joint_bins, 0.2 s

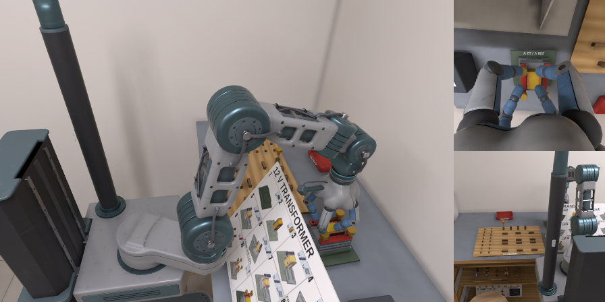R joints 24 -31 7 111 -1 62 -40, 547 -23 132, 1 1 -100, 67 74 1, 40, tips 0 -30 157, 29 0 157, 0 29 157, -29 0 157. Torso joints 576. Base. Camera 186 -508 764, 13 79 -60, 99 -15 2

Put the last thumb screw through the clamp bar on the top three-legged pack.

111 128 133 113 127 138 142 64 128 128 128 128 128 128 128 128 128 128 128 128 128 128 128 128
